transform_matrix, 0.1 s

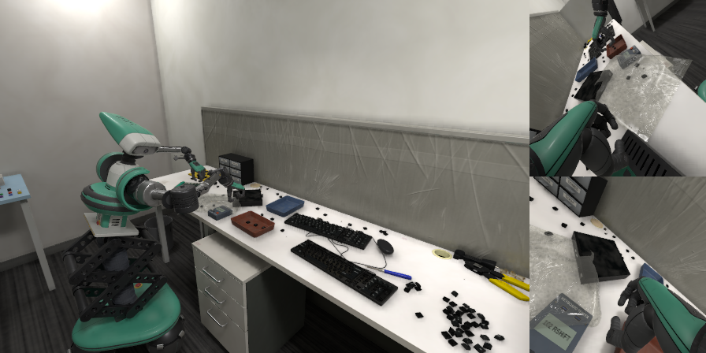R 550 -291 86, 1 1 -100, 99 14 1, 10, tips 18 29 107, 17 65 108, 7 43 74, -10 40 66, -22 39 59. L 547 133 84, 0 0 -100, -24 97 0, 9, tips 17 -29 106, 18 -64 108, 7 -43 74, -10 -40 66, -21 -39 60. Base. Camera -221 -1441 702, 61 72 -33, 76 -65 -1
right matrix: -0.138 0.990 0.012 0.550 0.990 0.138 0.013 -0.291 0.011 0.014 -1.000 0.086; gripper: 0.010; thumb: 0.018 0.029 0.107; index: 0.017 0.065 0.108; middle: 0.007 0.043 0.074; ring: -0.010 0.040 0.066; little: -0.022 0.039 0.059
left matrix: -0.971 -0.238 -0.004 0.547 -0.238 0.971 -0.001 0.133 0.004 0.000 -1.000 0.084; gripper: 0.009; thumb: 0.017 -0.029 0.106; index: 0.018 -0.064 0.108; middle: 0.007 -0.043 0.074; ring: -0.010 -0.040 0.066; little: -0.021 -0.039 0.060
base: 0.000 0.000 0.000

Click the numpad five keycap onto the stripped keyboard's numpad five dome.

right matrix: -0.138 0.990 0.012 0.551 0.990 0.138 0.008 -0.288 0.007 0.013 -1.000 0.087; thumb: 0.017 0.029 0.107; index: 0.018 0.064 0.108; middle: 0.007 0.044 0.074; little: -0.021 0.039 0.059
left matrix: -0.971 -0.239 -0.004 0.547 -0.239 0.971 -0.006 0.136 0.005 -0.005 -1.000 0.083; index: 0.017 -0.064 0.107
base: 0.002 0.029 -0.001
